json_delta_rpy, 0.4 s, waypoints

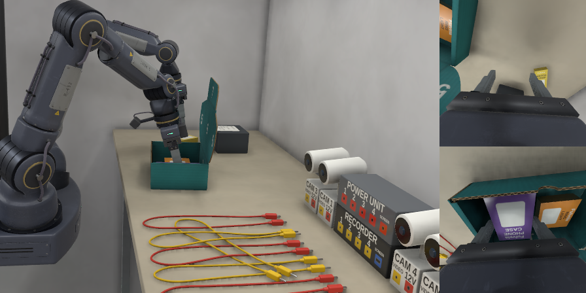R 444 -38 48, 27 -3 -96, 9 100 -1, 84. L 473 257 115, 17 5 -98, -31 95 -1, 75. Base. Camera 234 -1405 466, 22 94 -25, 97 -21 7

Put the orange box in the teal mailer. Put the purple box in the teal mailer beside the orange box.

{"right": {"position": {"x": -0.2, "y": 0.2, "z": -24.6}, "rotation": {"roll": 0.5, "pitch": 0.2, "yaw": 0.0}, "grip": 0.90}, "left": {"position": {"x": 33.8, "y": 114.7, "z": -15.7}, "rotation": {"roll": 0.3, "pitch": 0.4, "yaw": 15.5}, "grip": 0.64}, "base": {"forward": 0.0, "left": 0.1, "turn_left": 0.0}}
